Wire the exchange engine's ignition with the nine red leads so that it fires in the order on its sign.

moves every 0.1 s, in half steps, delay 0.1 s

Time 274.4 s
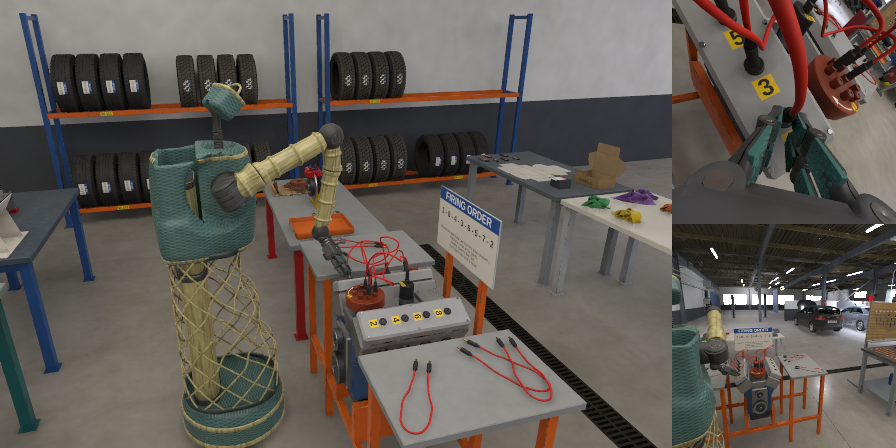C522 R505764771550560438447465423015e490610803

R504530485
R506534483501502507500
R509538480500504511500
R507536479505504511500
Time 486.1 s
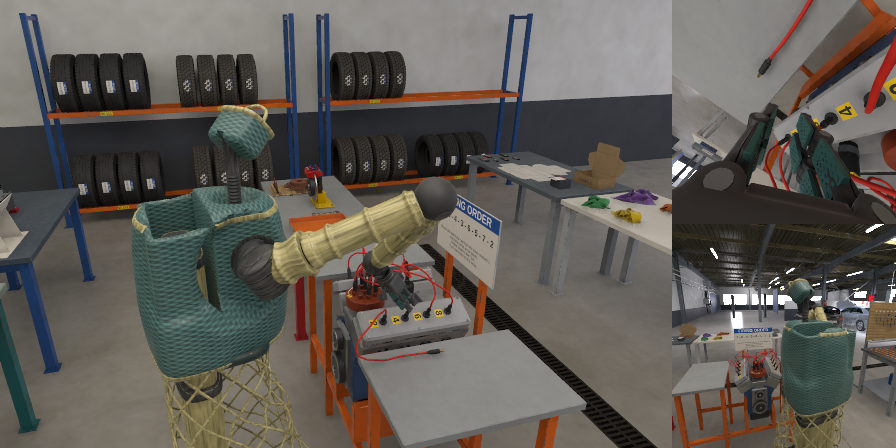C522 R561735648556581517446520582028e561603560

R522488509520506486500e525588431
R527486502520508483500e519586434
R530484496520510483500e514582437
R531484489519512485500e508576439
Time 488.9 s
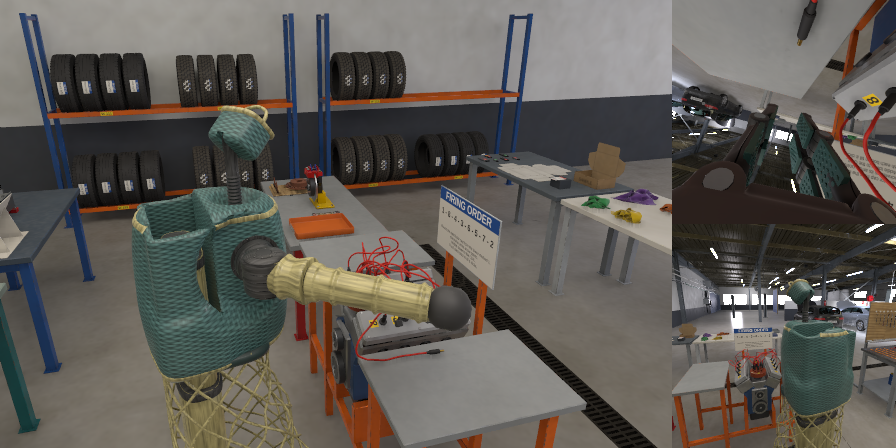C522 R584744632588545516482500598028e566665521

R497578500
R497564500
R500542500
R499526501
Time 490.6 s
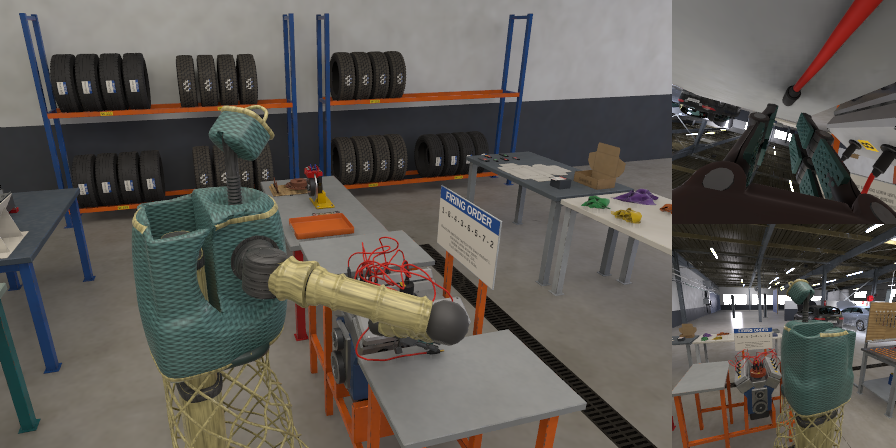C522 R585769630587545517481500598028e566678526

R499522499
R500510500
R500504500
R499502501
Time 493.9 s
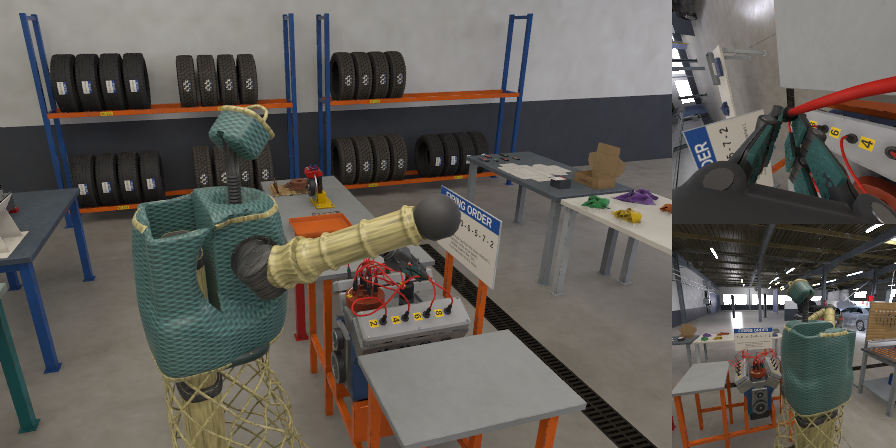C522 R569698643573565521432572514015e555602531

R443466550465464498500e478436560
R433478557463462499500
R427486560463462499500
R424490562466462499500
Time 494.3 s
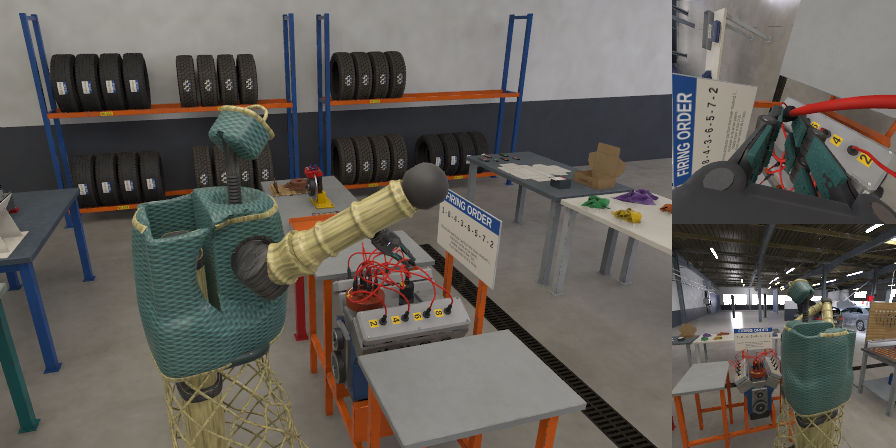C522 R555690654567571522435570471015e548583549

R427492560467462501500
R428492558467460501500e472460580
R427490560469460500500e472464580
R426490561467458498500e469466580
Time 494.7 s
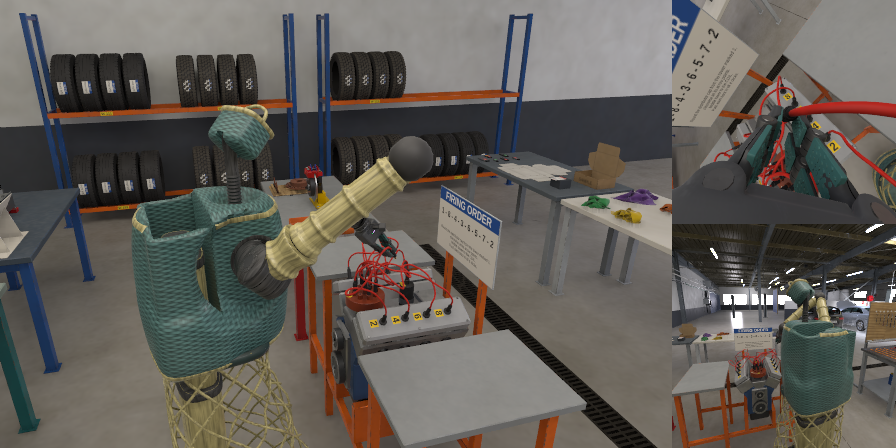C522 R539688667561576522449559438015e541573568

R424490562469458500500
R426492561472458500500
R428496558472456500500
R433506554470456498500
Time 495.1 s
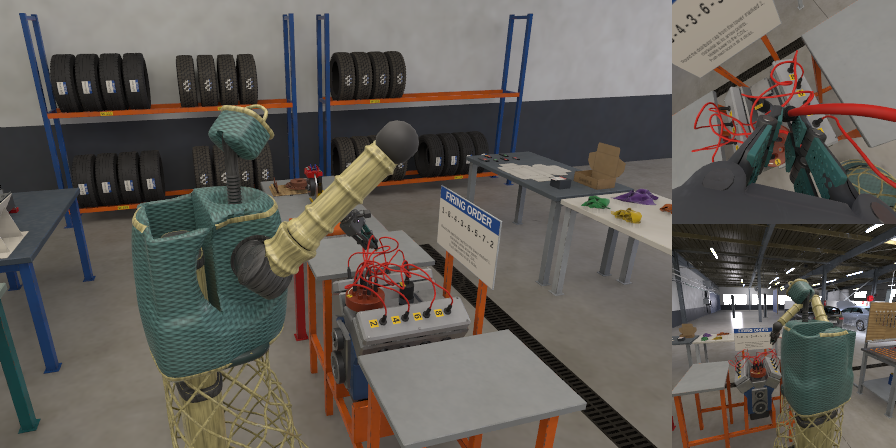C522 R525686679556580523470545416015e536568581

R440520550473456498500
R446540544473456498500
R457560536475456500500e506532572
R464576529475456500500e514542572
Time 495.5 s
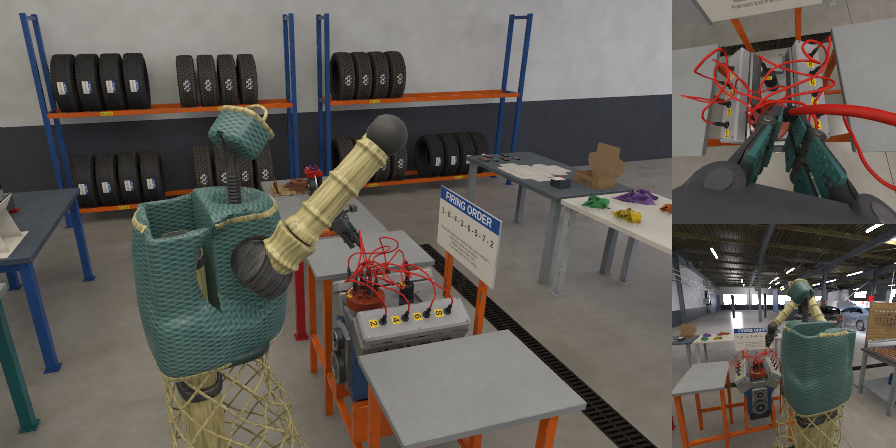C522 R512690690550584523501526403015e531568597

R474582525479458498500
R481582524482462498500
R493578524486472500500
R505576520489478500500
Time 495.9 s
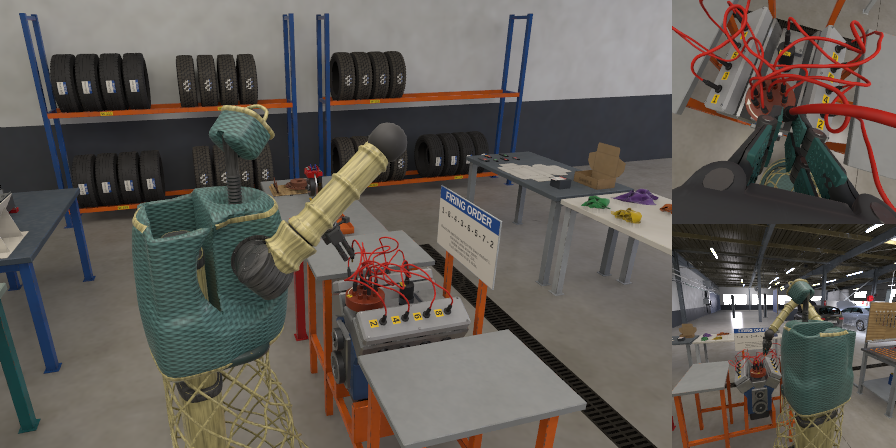C522 R506707696544587523531509406015e533577612

R518576519492484500500
R527576519494488500500
R529576516496490499500e525558532
R528570515496490499500
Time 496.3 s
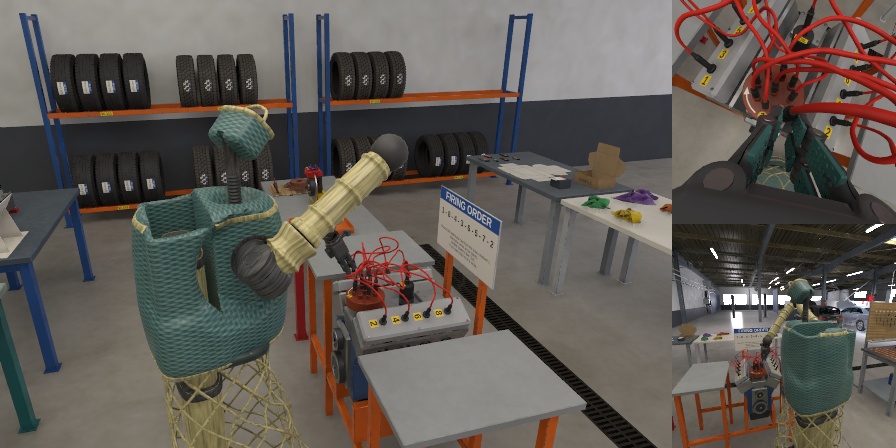C522 R509724701541589522543503410015e537588622

R525562515497492500500
R521552513497494500500
R514534509499496499500
R507518504
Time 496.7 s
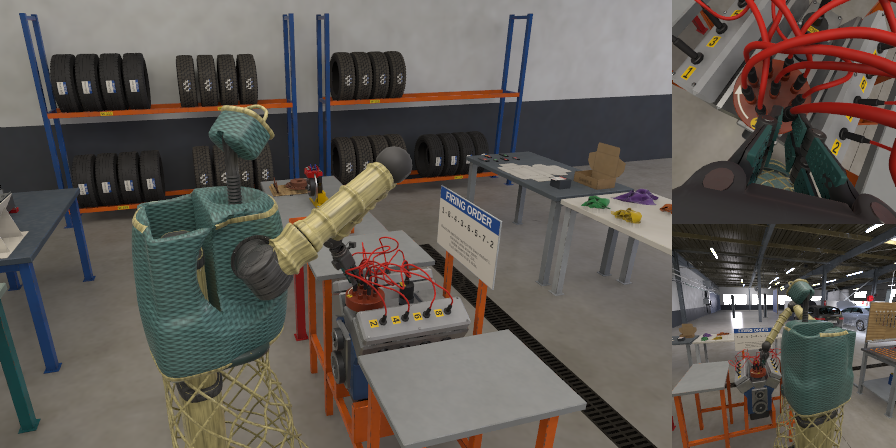C522 R516739704540589522549500413015e541599628

R501508501500498500500
R500502500
hold
hold
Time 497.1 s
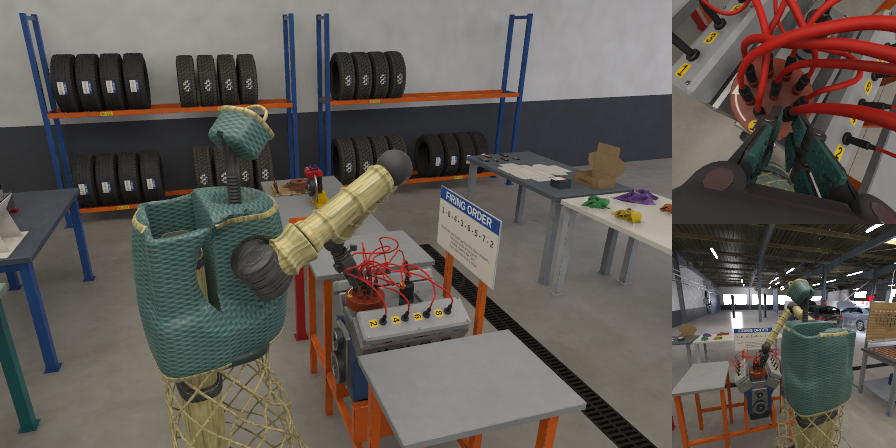C522 R516741704540589523550500413015e541600629

hold
R499512501
R499524501
R499528501
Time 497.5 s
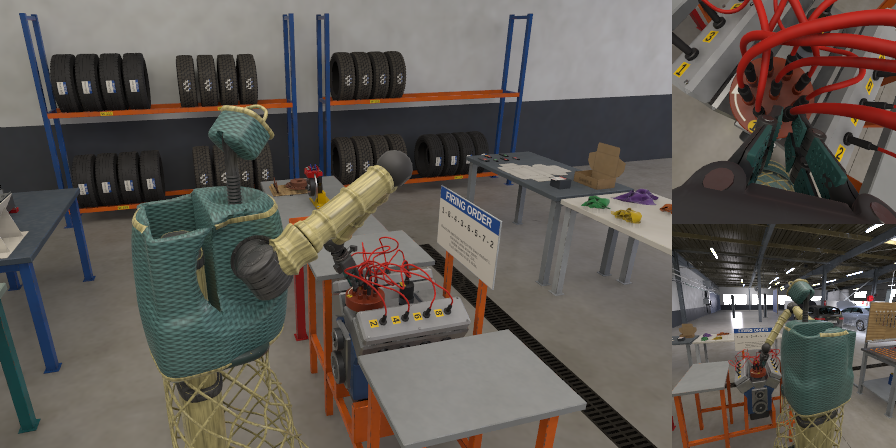C522 R516743704539589523550500413015e541601629

R497526503
R499518501
R501510501
R503504503
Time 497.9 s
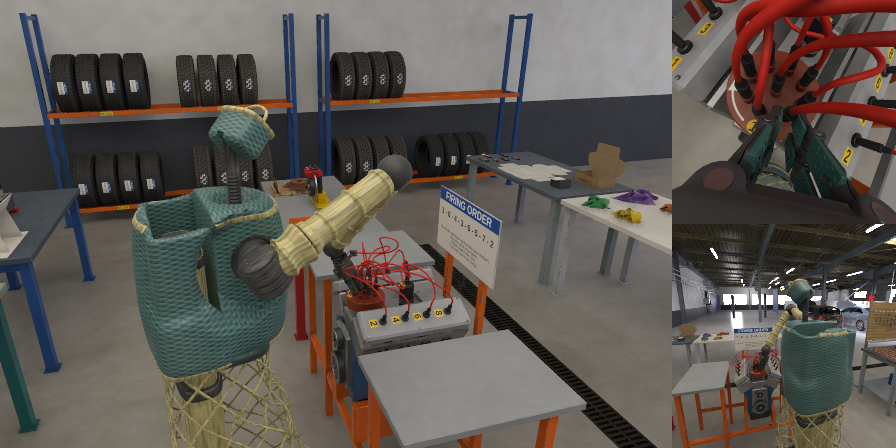C522 R516747705540589523550500413015e542605632

R503504503
R501506501
R500508500
R500512500
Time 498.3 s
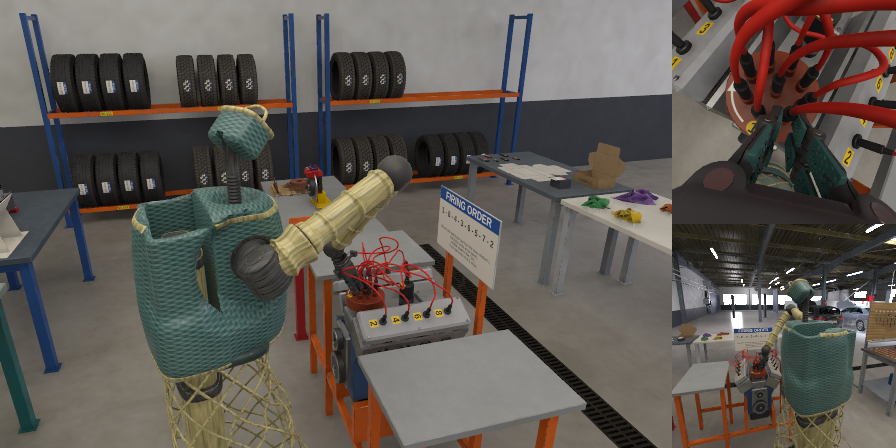C522 R516748705540589523550500413015e542606632

R500514500500500500500
hold
hold
hold
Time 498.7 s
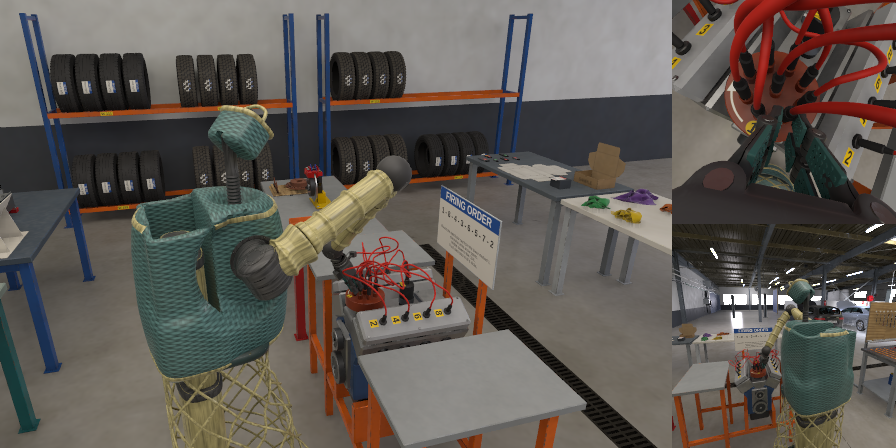C522 R516749705541588523550500413015e542607633

R501508501
hold
hold
R499512501
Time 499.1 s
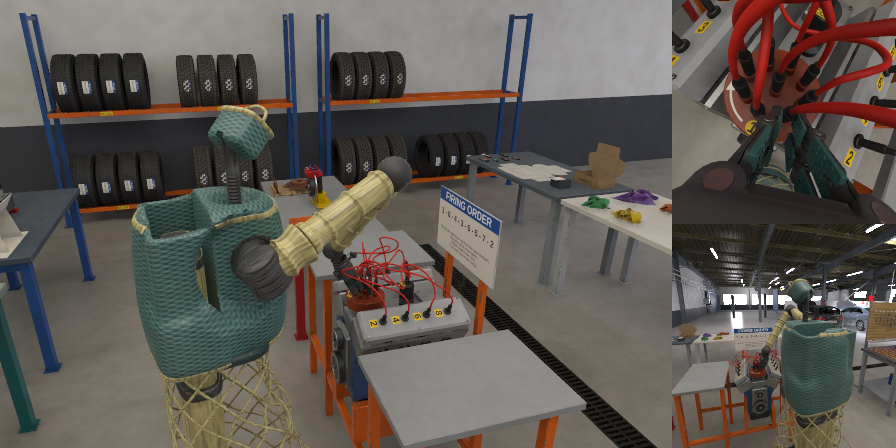C522 R516749705541588523550500413015e542607633

R500516500
hold
hold
hold
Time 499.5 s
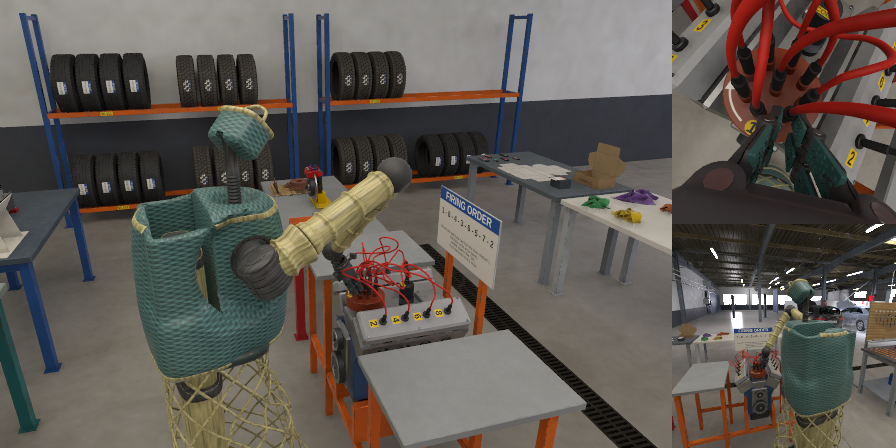C522 R516750705541588523550500413015e542608634

hold
hold
hold
R500512503499510501500
R499520504499518501500e503526517
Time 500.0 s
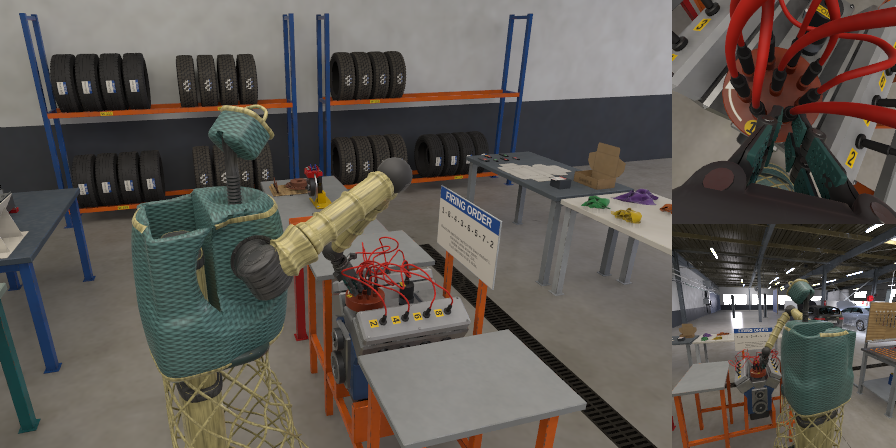C522 R516751705541588522547500412015e542608635

R497528506499522501500
R499534504499516504500
R504538496497474506500
R507542490497444508500
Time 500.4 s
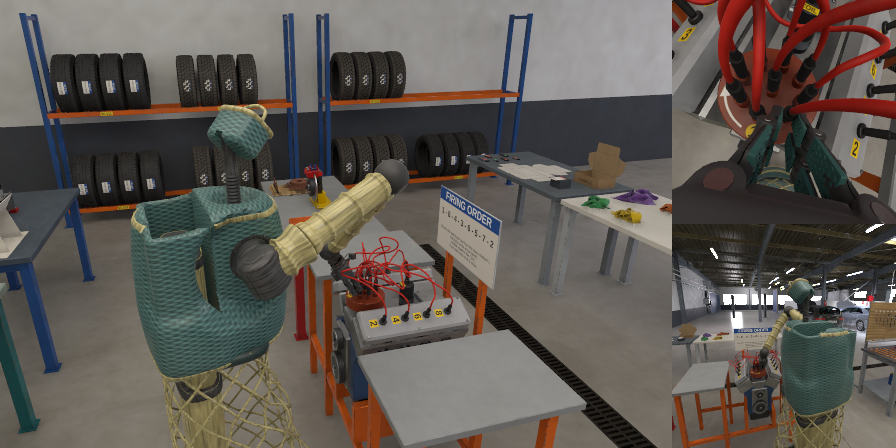C522 R516751705545587522545499411015e542610637

R504542496496486510500
R497540506493540510500e500542528
R499536504490510507500
R503532494493460507500
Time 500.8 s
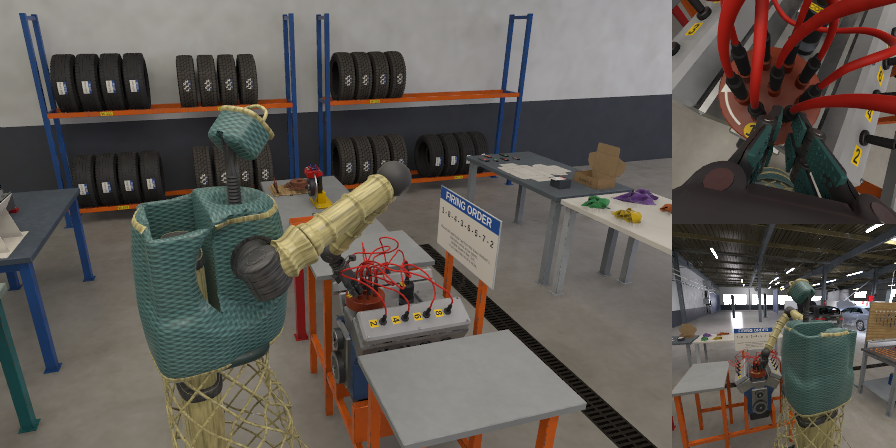C522 R516753705546587521542499409015e542611637

R500532497496488510500
R496530504496536510500
R497530503491510508500
R503530494493462507500e525510471
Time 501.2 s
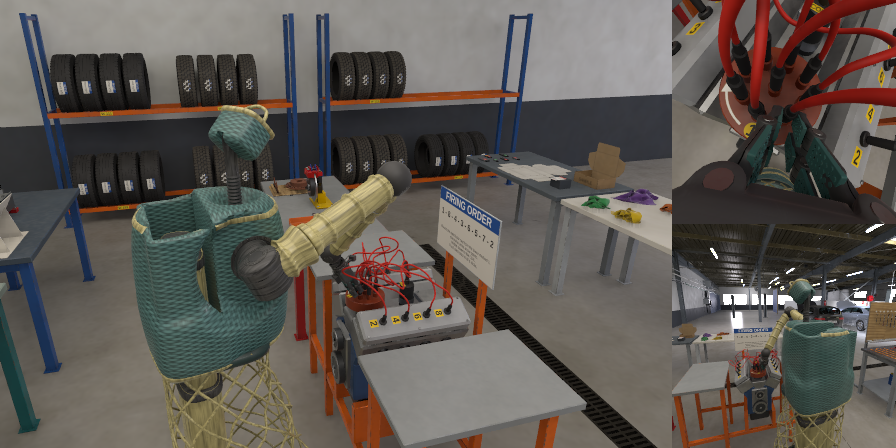C522 R516753705545587522546499411015e542611637

R501530499496488510500
R497530506496538510500
R494530506493528507500
R499528499494490506500
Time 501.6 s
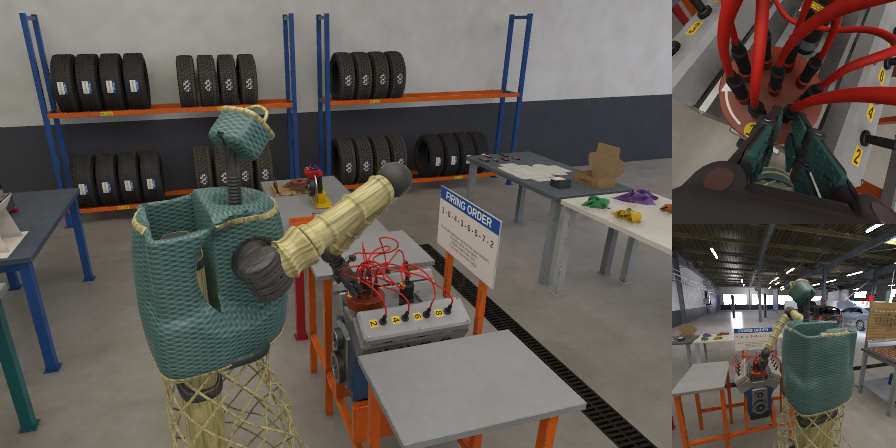C522 R516753705545587520541500409015e542612637

R503516494496478510500
R501504496
R500496500
R499490501
